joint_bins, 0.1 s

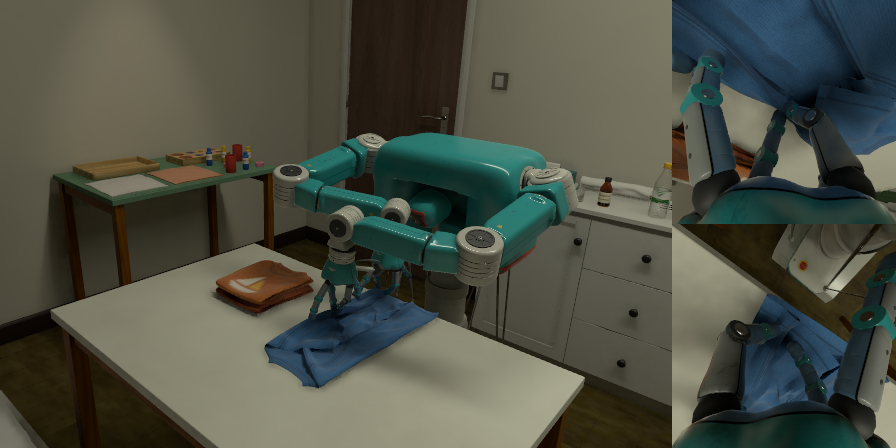R joints 84 22 -84 122 82 -90 36, 255 -45 33, -3 -13 -99, 16 98 -13, 16, tips 0 -15 122, 95 0 110, 0 14 122, -95 0 109. L joints 78 15 -64 80 -105 91 163, 449 -35 54, -1 -10 -100, 6 99 -10, 0, tips 0 8 126, 75 0 122, 0 -5 127, -75 0 122. Torso joints 374. Base. Camera 1294 719 655, -70 -63 -33, -68 73 3

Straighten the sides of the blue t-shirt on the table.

128 127 127 126 128 128 126 41 128 128 128 128 128 128 128 128 128 128 128 128 128 128 128 128 128 128 128 1 128 128 128 128 128 128 128 128 128 128 128 128 128 128 128 128
